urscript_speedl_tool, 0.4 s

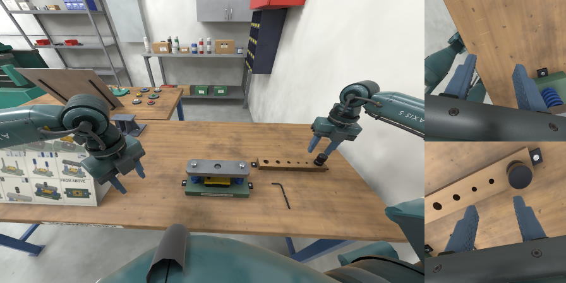R 387 362 364, -1 100 -1, 97 0 -25, 45. L -222 341 221, 0 100 0, 56 0 83, 47. Base. Head -13 41. Camera 474, 0 66 75, 100 0 0

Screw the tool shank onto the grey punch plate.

speedl(in_tool([0.040, 0.087, 0.014, -0.01, 0.00, -0.05]), a=5) # right
rq_move(150) # right
speedl(in_tool([0.000, 0.000, 0.000, 0.00, 0.00, 0.00]), a=5) # left
rq_move(145) # left
set_base([0.000, 0.000, 0.000])
set_head([0.00, 0.00])
